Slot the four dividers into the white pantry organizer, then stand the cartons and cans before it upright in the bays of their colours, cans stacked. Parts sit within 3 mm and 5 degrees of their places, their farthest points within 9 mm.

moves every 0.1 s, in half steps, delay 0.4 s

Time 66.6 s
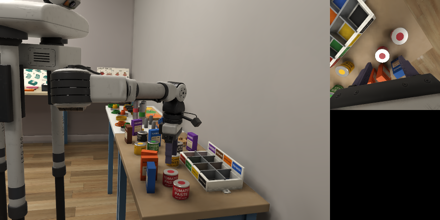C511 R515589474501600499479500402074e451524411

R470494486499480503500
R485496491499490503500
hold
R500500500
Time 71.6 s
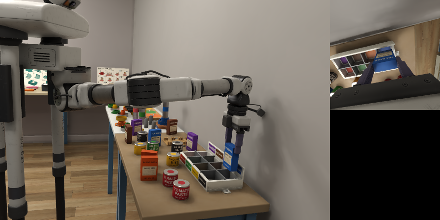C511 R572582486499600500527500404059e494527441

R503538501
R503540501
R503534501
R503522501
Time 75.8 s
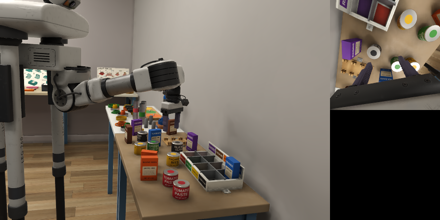C511 R516586559500600500435500424073e506517468

R461500547501518502500
R475500528501512502500
R489500512
hold
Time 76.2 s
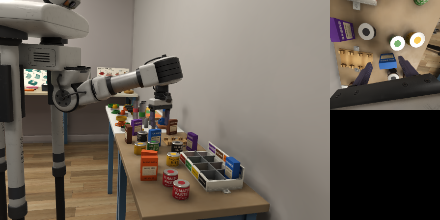C511 R502586575501600500420501440073e509514485

hold
hold
hold
R504508495500502500500
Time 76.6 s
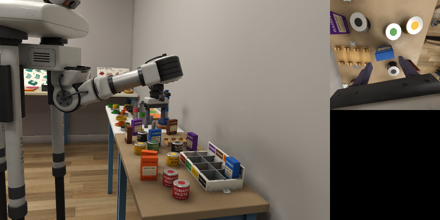C511 R498586581500600500416500446073e509513492

R505518490
R503530491500502500500
R502538496
R500540500
R498538501500500500484
R500526500
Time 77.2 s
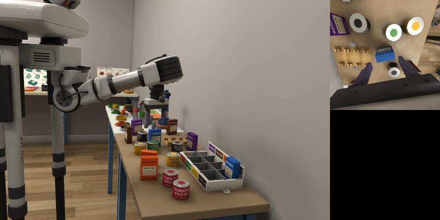C511 R498588580500600501416500446073e509514491

R500512500
hold
hold
hold
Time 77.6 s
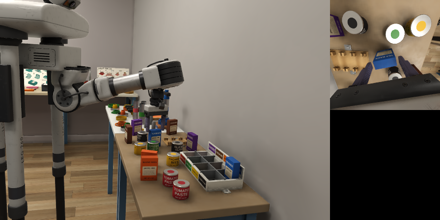C511 R499596579500600501415500447073e511518492

hold
hold
hold
R500488500
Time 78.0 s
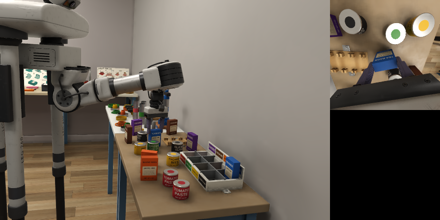C511 R498598579500600501415500447059e511519492

R500470500500498500500
R501446497500490500500
R505430492500480500500
R518438472500474500500
R534456449498470501500
R546476427498468501500
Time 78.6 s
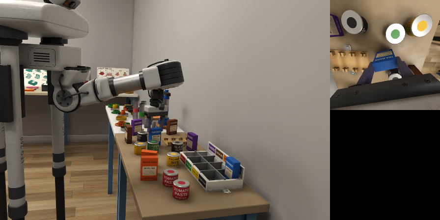C511 R499595579500600501416500446059e510517492

R554490415500468500500
R558498410500468500500
R560500409500468500500
R560500409500468500500
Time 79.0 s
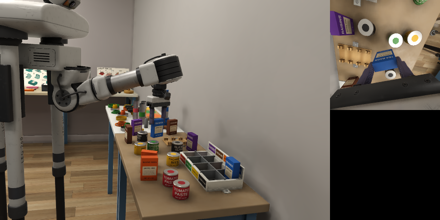C511 R502582573500600500427500432059e508513484

R560498409499468498500
R558498410499470498500
R558498410498470501500
R558498410498468501500
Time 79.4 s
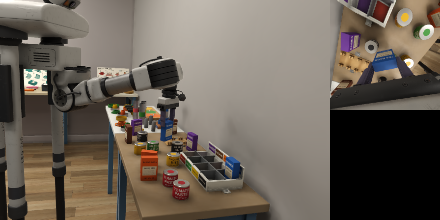C511 R514581554499600501445500417059e505516465

R558498410500468500500
R558498410500468500500
R560498409500468500500
R560498409499468498500
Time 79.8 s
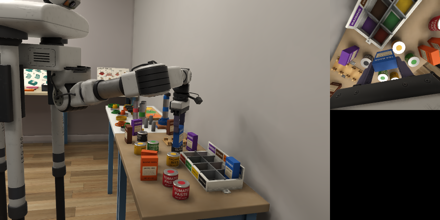C511 R527581534499600501465500406059e498520449

R558498410499468498500
R558498410500468500500
R558498410500468500500
R554498415499470498500
